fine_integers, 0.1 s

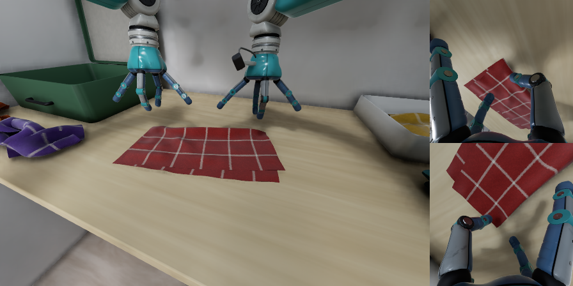R 541 -77 861, -22 0 -98, 98 0 -22, 45, tips 0 -29 123, 96 0 108, 0 29 123, -96 0 109. L 540 193 874, -19 0 -98, 98 0 -19, 41, tips 0 28 122, 96 0 109, 0 -27 122, -94 0 111. Base. Head 4 34. Camera 166 6 1015, 83 6 -56, 7 -100 0
54063,-7658,86149,-21057,-21043,2338,4526,0,-2936,12347,9631,0,10815,0,2930,12338,-9594,0,10859,53975,19286,87446,-21185,-21228,2012,4136,0,2768,12243,9593,0,10880,0,-2708,12224,-9364,0,11075,0,0,0,706,5948

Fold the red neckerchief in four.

53124,-7859,87480,-21479,-21461,1607,4543,0,-2946,12346,9639,0,10806,0,2942,12332,-9566,0,10891,52825,20984,89862,-21413,-21476,1576,3825,0,2739,12233,9540,0,10872,0,-2626,12204,-9583,0,10856,0,0,0,706,5930
